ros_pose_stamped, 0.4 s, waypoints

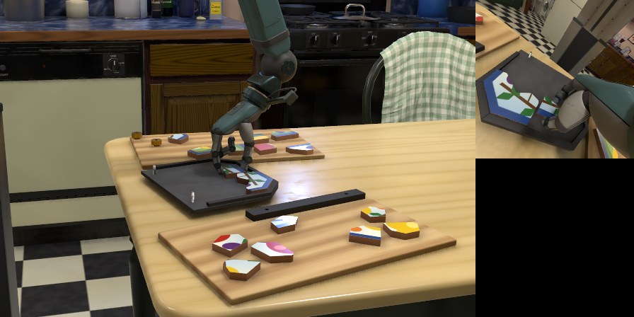R 412 164 779, 4 -14 -99, -95 -30 0, 21, tips 15 22 125, 15 72 125, 6 45 63. Base. Camera 409 -1138 1198, 1 96 -29, 100 0 2
pose: {position: {x: 0.4116, y: 0.1644, z: 0.7788}, orientation: {x: 0.805, y: -0.589, z: 0.058, w: 0.042}}
gripper: {position: 0.0210}
thumb: {thumb_x: 0.0150, thumb_y: 0.0223, thumb_z: 0.1246}
index: {index_x: 0.0154, index_y: 0.0716, index_z: 0.1254}
middle: {middle_x: 0.0062, middle_y: 0.0449, middle_z: 0.0629}
base: {forward: 0.0000, left: 0.0000, turn_left: 0.000}

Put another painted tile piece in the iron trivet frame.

pose: {position: {x: 0.4116, y: 0.1644, z: 0.7792}, orientation: {x: 0.805, y: -0.589, z: 0.057, w: 0.041}}
gripper: {position: 0.0273}
thumb: {thumb_x: 0.0148, thumb_y: 0.0175, thumb_z: 0.1246}
index: {index_x: 0.0155, index_y: 0.0751, index_z: 0.1253}
middle: {middle_x: 0.0062, middle_y: 0.0445, middle_z: 0.0649}
